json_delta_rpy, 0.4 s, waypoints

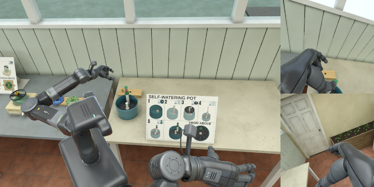R 321 -310 595, 78 26 -56, 36 -93 7, 96, tips 15 -12 123, 21 106 124, 4 106 125, -13 107 122, -28 104 102. L 333 576 319, 73 -30 -62, -41 -91 -4, 40, tips 15 -9 124, 15 -84 125, 6 -44 74, -10 -40 66, -21 -39 60. Base. Camera -38 -465 1173, 35 64 -69, 85 -53 -6

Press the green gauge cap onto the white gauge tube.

{"done": true}
